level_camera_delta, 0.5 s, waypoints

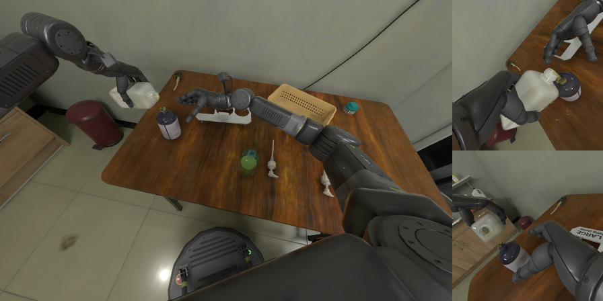R -137 393 437, -82 43 -38, -42 0 91, 96, tips 15 -13 123, 21 101 126, 4 106 126, -13 107 122, -28 104 102. L -283 347 434, -4 100 -4, -41 -6 -91, 59, tips 18 -8 124, 20 -82 125, 4 -82 125, -13 -81 122, -28 -79 109. Base. Head -17 48. Camera 502, 4 84 55, 100 -5 0

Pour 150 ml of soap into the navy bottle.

R500500500t500500500i500504499m500500500r500500500l500500500 L534419457489500470485t500459491i500523496m501512498r500504499l500502500 B500500500
